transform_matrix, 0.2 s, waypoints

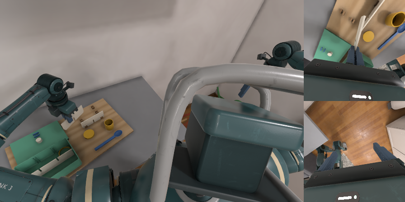R 330 -453 276, 0 0 -100, 0 -100 0, 110. L 432 356 133, 0 1 -100, -61 -79 -1, 3. Base. Camera -34 143 725, 64 -22 -74, -24 -97 9
right matrix: 1.000 0.000 0.000 0.330 0.000 -1.000 0.001 -0.453 0.000 -0.001 -1.000 0.276; gripper: 0.110
left matrix: 0.789 -0.614 0.000 0.432 -0.614 -0.789 0.008 0.356 -0.005 -0.006 -1.000 0.133; gripper: 0.003
base: 0.000 0.000 0.000

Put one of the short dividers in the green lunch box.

right matrix: 1.000 0.000 0.000 0.330 0.000 -1.000 0.000 -0.453 0.000 0.000 -1.000 0.276
left matrix: 0.931 -0.364 -0.010 0.385 -0.364 -0.931 0.005 0.381 -0.011 0.000 -1.000 0.132; gripper: 0.000
